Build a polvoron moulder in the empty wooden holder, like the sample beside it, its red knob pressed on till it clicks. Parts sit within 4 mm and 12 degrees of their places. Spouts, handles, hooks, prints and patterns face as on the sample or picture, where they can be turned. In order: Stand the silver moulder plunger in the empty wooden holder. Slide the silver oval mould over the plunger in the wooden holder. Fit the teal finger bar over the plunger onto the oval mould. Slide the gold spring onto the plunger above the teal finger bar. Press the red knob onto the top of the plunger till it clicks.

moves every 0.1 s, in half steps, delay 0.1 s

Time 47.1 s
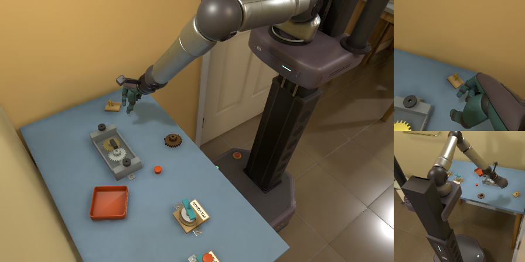C549 R447702454471594482453503588017t515525624i516569626m506544574r490540566l479539560e518584406

R454504579499544510500
R459504572499544510500e509600491
R464506562501542508500e508596499
R468508550501534506500e503582506
R471512543502524504500e494564517
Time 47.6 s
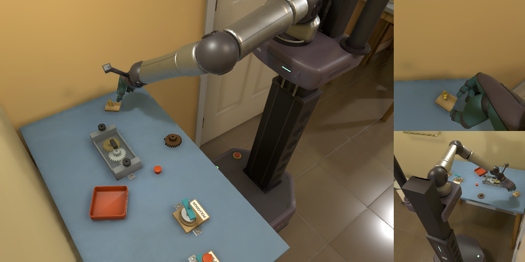C549 R436704472460591494488501599017t515525624i516569626m506544574r490540566l479539560e519605403

R472524535e489558525
R477526525e487542525
R486518512
hold
hold
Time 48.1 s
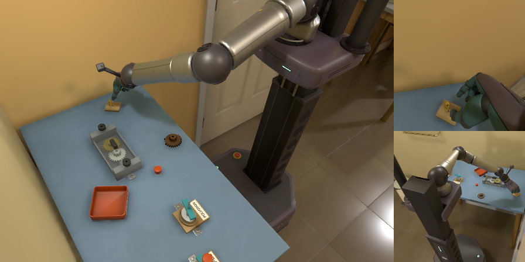C549 R430708478458591498496500600017t515525624i516569626m506544574r490540566l479539560e517616408

hold
hold
hold
R500498500
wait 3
R494516499500500502500t500502500i500499500
R484532498t500506499i500494499m500500499r500500499l500500499
